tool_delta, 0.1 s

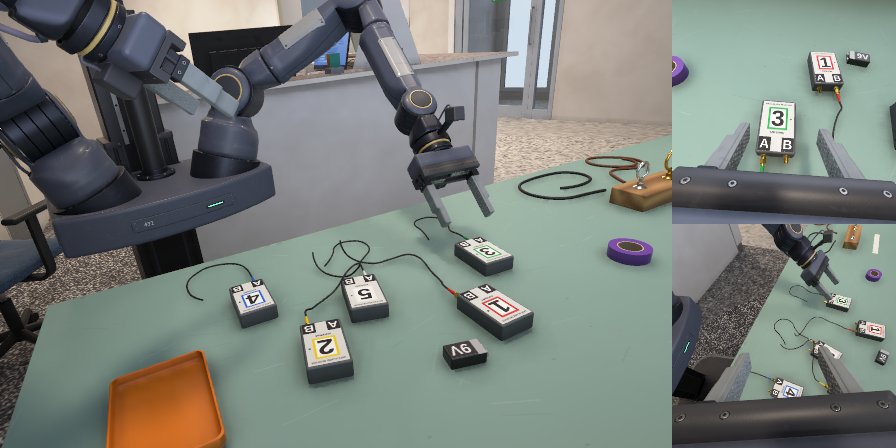R -162 54 515, 50 66 56, 75 0 -66, 74. L 195 285 650, 25 67 -70, -94 0 -34, 74. Camera 362, -4 40 92, 100 9 0

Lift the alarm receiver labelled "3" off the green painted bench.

R500500500 L497492500501502500500
